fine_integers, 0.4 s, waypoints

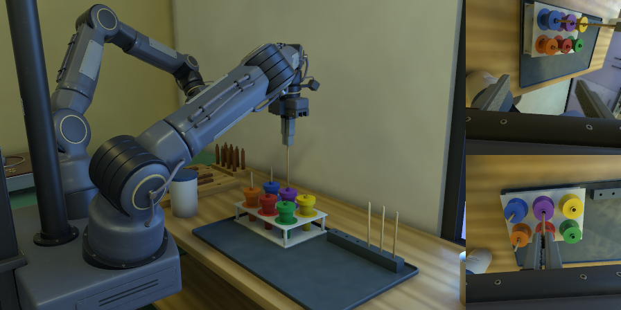R 604 -8 1050, -1 0 -100, 0 -100 0, 4. L 519 231 1059, 1 -65 -76, 0 -76 65, 91. Base. Camera -244 -947 1380, 55 78 -28, 81 -58 -4
60448,-757,104994,-31383,0,205,392,51895,23142,105888,24391,52,73,9105,0,0,0

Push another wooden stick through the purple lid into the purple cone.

60456,-794,99872,-31377,2,80,18,51883,23137,105898,24394,51,75,9105,3,1,1
